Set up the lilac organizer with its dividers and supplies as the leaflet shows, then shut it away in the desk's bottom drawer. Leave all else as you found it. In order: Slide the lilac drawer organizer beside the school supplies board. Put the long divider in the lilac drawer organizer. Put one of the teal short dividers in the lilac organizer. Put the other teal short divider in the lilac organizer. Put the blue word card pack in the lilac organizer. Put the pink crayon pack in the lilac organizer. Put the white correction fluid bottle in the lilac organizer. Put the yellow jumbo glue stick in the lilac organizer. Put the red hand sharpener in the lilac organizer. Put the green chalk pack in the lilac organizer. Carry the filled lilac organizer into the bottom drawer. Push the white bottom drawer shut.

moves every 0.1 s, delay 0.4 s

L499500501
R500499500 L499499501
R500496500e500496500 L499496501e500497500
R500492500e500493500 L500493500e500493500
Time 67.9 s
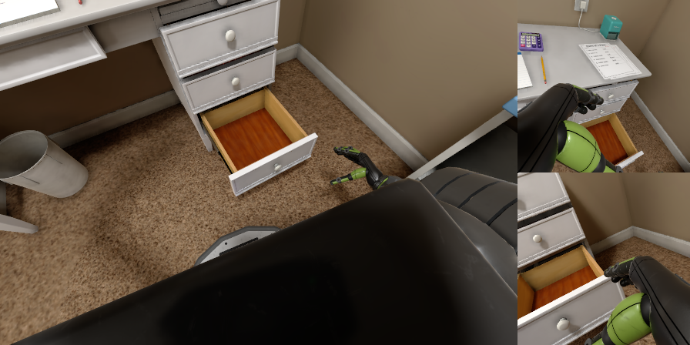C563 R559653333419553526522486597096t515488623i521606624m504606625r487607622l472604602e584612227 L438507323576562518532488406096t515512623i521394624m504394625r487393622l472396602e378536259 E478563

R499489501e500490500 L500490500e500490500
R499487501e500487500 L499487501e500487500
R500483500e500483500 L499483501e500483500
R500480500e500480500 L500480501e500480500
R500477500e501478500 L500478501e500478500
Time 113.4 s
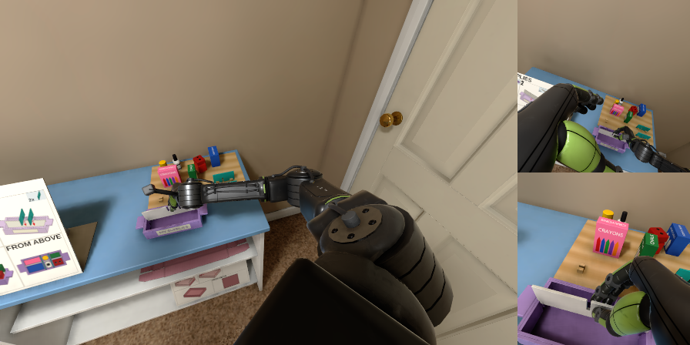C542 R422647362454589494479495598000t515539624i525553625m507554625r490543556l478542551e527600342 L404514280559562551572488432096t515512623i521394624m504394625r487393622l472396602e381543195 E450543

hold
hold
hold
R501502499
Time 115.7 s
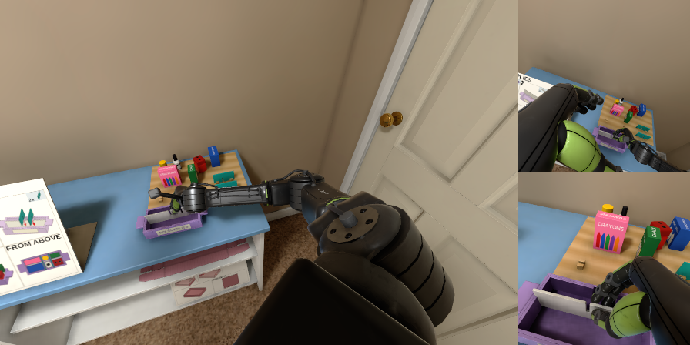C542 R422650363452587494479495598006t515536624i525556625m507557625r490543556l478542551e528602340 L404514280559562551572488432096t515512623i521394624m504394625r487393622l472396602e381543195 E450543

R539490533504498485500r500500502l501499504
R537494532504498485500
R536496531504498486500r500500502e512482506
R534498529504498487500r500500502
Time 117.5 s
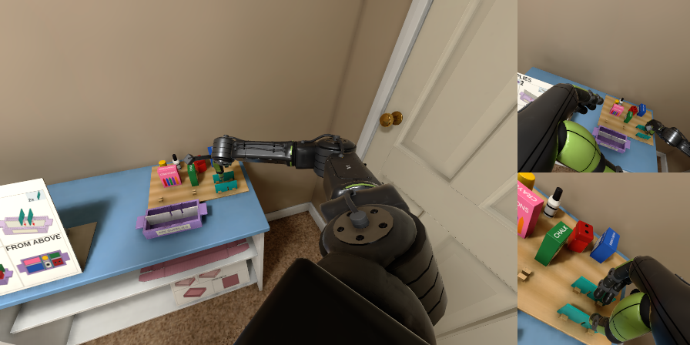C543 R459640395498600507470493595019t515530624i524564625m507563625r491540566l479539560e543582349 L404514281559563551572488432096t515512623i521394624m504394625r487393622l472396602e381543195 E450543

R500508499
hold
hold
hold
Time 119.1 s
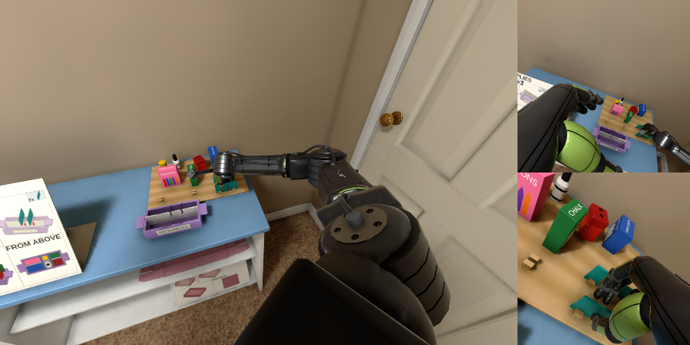C543 R458653396498600507470493595017t515531624i524563626m507562625r491540566l479539560e539588347 L403514281559563551572488432096t515512623i521394624m504394625r487393622l472396602e381543195 E450543

Rt500504500i500495500m500495500
Rt500504499i499497499m499498499
Rt501510496i498496497m499497497r500500498l500501498
Rt501515494i498494497m499495496r500500497l501500497
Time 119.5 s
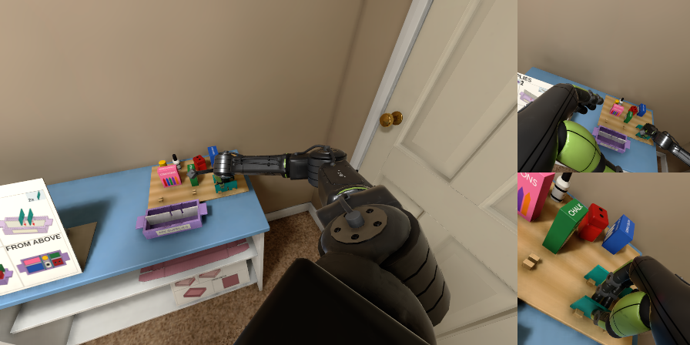C543 R458653396498600507470493595004t515537624i524555626m507556626r491540566l479539560e539588347 L404514281559563551572488432096t515512623i521394624m504394625r487393622l472396602e381543195 E450543

R500495499l501500497
R500486499i498492497m500493497r500500497l501500497
R496479495500495500500r499500497
R488476487500487500500l500500498e504487504
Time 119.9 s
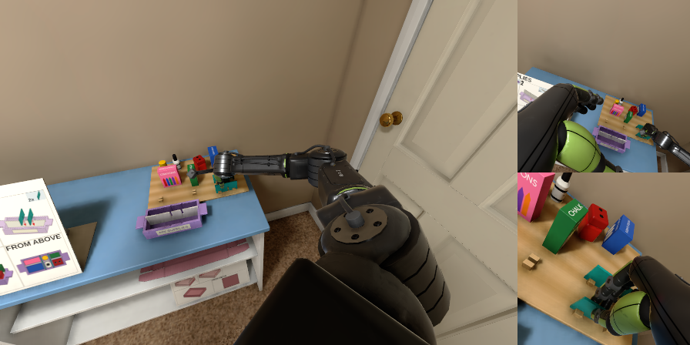C543 R458653396498600507470493595000t515538625i524553626m506553625r491540565l479539560e539588347 L403514281559563551572488432096t515512623i521394624m504394625r487393622l472396602e381543195 E450543

R482476481499480501500r500500497l500500498
R479477478499476501500
R477480477498474501500r500501497l500501498
R477483477498474501500
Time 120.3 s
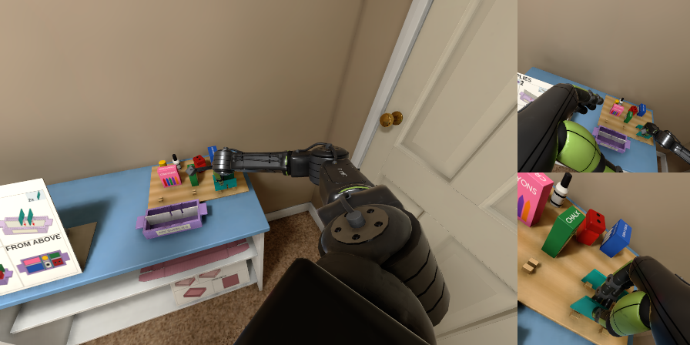C543 R458648395498600507467493594000t515539624i524553626m507553625r490540561l479539556e541586348 L404514281559563551572488432096t515512623i521394624m504394625r487393622l472396602e381543195 E450543

R477487477499474501500
R477491476499474501500r500501499l500501499
R477495476498474501500
R477497477498474501500
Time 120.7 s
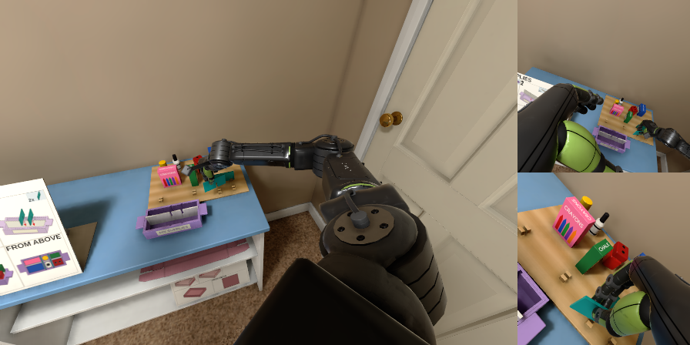C543 R450640388496600505441494581000t515539624i523553625m507553625r490540559l479539554e542581349 L404514281559563551572488432096t515512623i521394624m504394625r487393622l472396602e381543195 E450543

R477498477499474501500r499501499l500501499
R477498477499474501500
R477498476498474501500e475502500
R477499476498474501500e472503499
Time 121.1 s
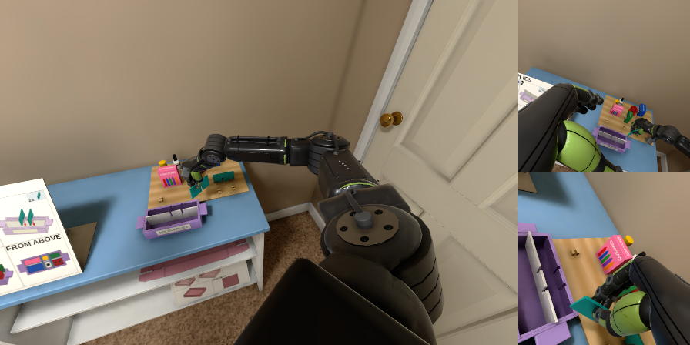C543 R439636376494600500412495548000t515539624i523553625m507553625r490542557l478541552e538580350 L403514281559563551572488432096t515512623i521394624m504394625r487393622l472396602e381543195 E450543

R478499477499474501500
R479499478499476501500
R483502483499481501500
R491509490500489501500
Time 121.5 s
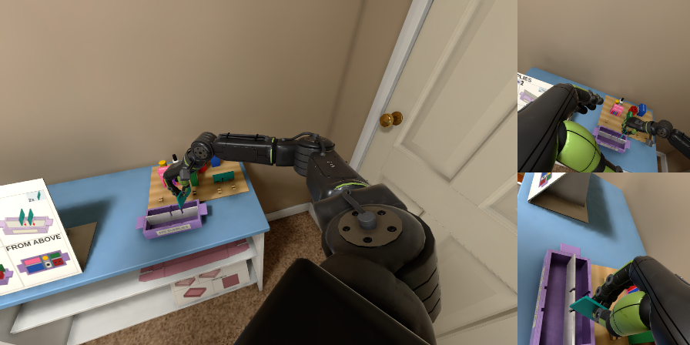C543 R429636366494600495401495511000t515539624i523553625m507553625r490542556l478542551e529581350 L404514280559563551572488432096t515512623i521394624m504394625r487393622l472396602e381543194 E450543

R498510495500495500500
R500504498
hold
R501499499
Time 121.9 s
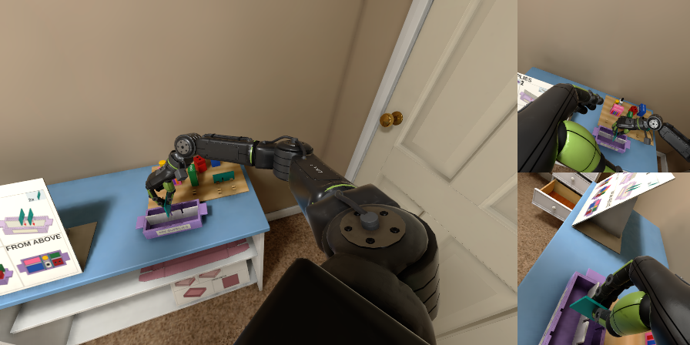C543 R420636358496600491403494477000t515539624i523553625m507553625r489542556l478542551e517584349 L404514280559563551572488432096t515512623i521394624m504394625r487393622l472396602e381543195 E450543

hold
hold
R502499499501501501500
R503500499502502502500
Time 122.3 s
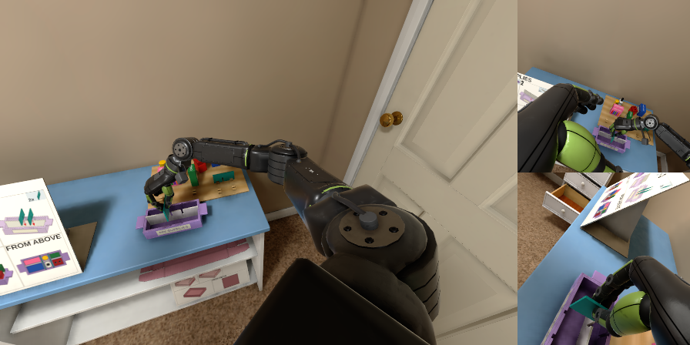C543 R419639357496600491404494472000t515539624i523553625m507553625r489542556l478542551e515585348 L404514280559563551572488432096t515512623i521394624m504394625r487393622l472396602e381543195 E450543

R503500499503502502500
R503500499502502502500
R501499499501501501500
R501499499
hold
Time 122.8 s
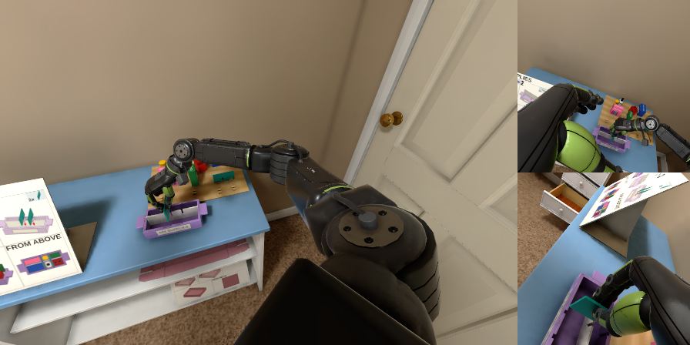C543 R419639357495600492404493474000t515539624i523553625m507553625r489542556l478542551e517585348 L404514280559562551572488432096t515512623i521394624m504394625r487393622l472396602e381543195 E450543

hold
hold
hold
hold
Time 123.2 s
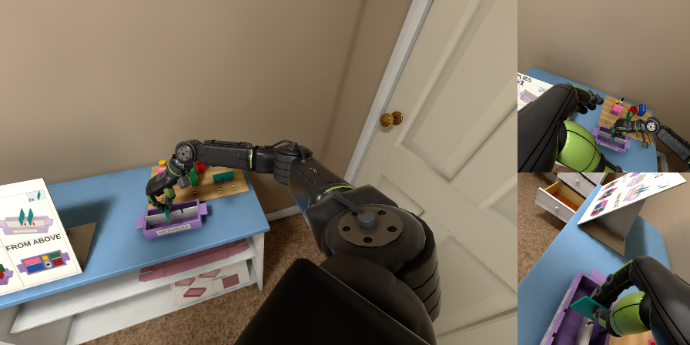C543 R420640356493600494404492475000t515539624i523553625m507553625r489542556l478542551e518586348 L404514280559563551572488432096t515512623i521394624m504394625r487393622l472396602e381543195 E450543

R501499500
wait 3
R500500498
R500501498
R500503499
R501504499
R501505498
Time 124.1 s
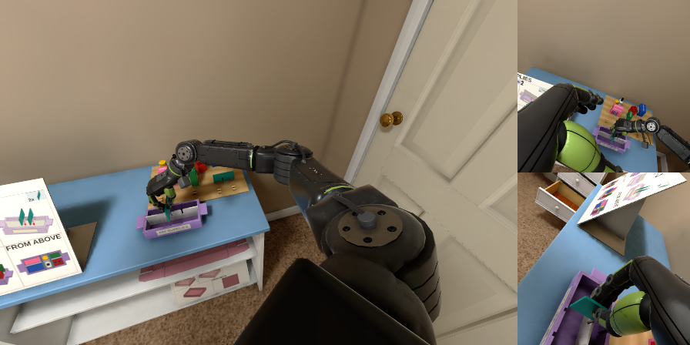C543 R420640357493600494403492475000t515539624i523553625m507553625r489542556l478542551e518586348 L404514280559563551572488432096t515512623i521394624m504394625r487393622l472396602e381543195 E450543

R501505498
R501504499
R500503499
R500502500
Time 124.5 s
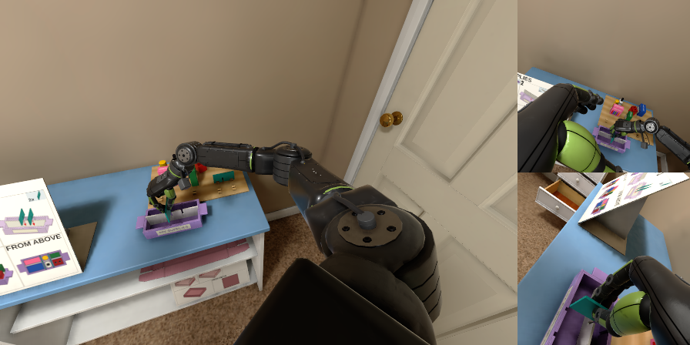C543 R420641357493600494403492475000t515539624i523553625m507553625r489542556l478542551e518586348 L404514280559563551572488432096t515512623i521394624m504394625r487393622l472396602e381543195 E450543

R500502501t502514495i499493497
R501502500502500501500
R501503498503500501500
R502504497504500501500
